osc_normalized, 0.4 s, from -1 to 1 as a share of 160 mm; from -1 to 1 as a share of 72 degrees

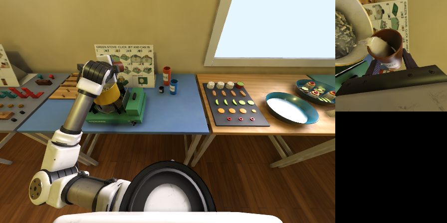R 786 279 275, 90 19 -40, 39 8 92, 55. Base. Head 0 50. Camera 247 0 568, 64 0 -77, 0 -100 0

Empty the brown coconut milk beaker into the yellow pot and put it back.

[-0.029, 0.034, 0.006, -0.132, -0.126, 0.000, 0.12, 0.000, 0.000, 0.000, 0.000, 0.000]
